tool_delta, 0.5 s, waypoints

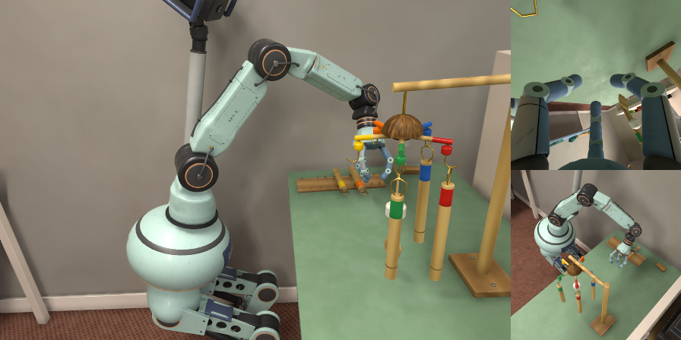R 310 518 1012, -3 81 -59, 35 -55 -76, 46, tips 0 -31 147, 27 16 146, -26 15 146. Base. Camera 641, -4 42 91, 100 9 0

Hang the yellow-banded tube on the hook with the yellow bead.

R500342443548548494501t500500500i501500500m500500500 B500500500
